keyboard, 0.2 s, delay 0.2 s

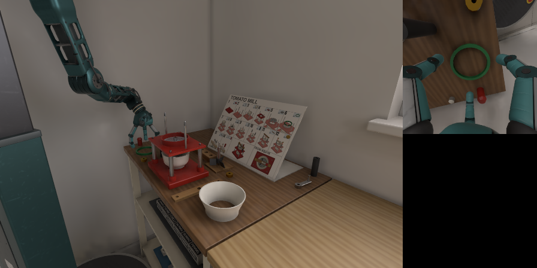R -287 368 980, 0 100 0, -96 0 30, 112, tips 0 -64 153, 56 32 153, -55 32 153. Base. Camera 420, 0 32 95, 100 1 0

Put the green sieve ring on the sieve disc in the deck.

> d1 f19 s1
